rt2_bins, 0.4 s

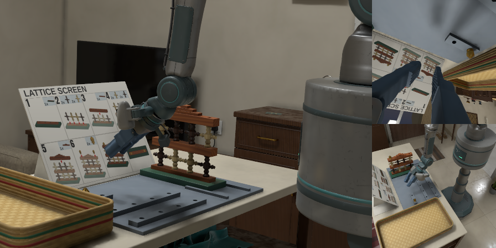R 681 10 992, 72 4 -69, -6 100 0, 30. Base. Camera -258 1245 1329, 50 -85 -17, -86 -51 5

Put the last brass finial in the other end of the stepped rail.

0 118 186 96 128 128 182 169 128 128 128
